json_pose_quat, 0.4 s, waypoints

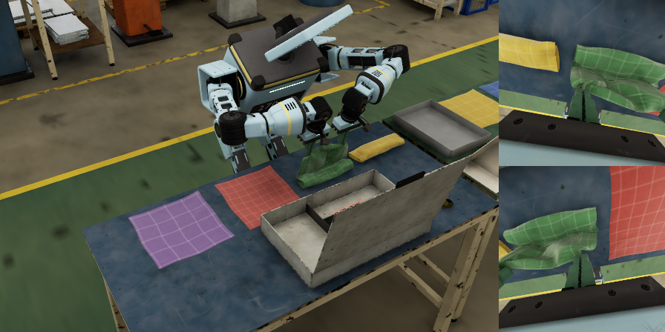R 425 -71 130, -23 0 -97, 0 -100 0, 2. L 425 90 120, -23 1 -97, -1 -100 -1, 2. Base. Camera 1682 -1077 1272, -68 41 -61, 52 86 -1
{"right": {"position": [0.425, -0.071, 0.130], "rotation": [0.002, -0.993, -0.002, 0.115], "gripper": 0.002}, "left": {"position": [0.425, 0.090, 0.120], "rotation": [0.006, -0.993, 0.005, 0.116], "gripper": 0.002}, "base": [0.000, 0.000, 0.000]}

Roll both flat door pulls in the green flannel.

{"right": {"position": [0.467, -0.071, 0.121], "rotation": [0.001, -0.989, -0.002, 0.146], "gripper": 0.000}, "left": {"position": [0.462, 0.088, 0.112], "rotation": [0.006, -0.989, 0.003, 0.146], "gripper": 0.000}}
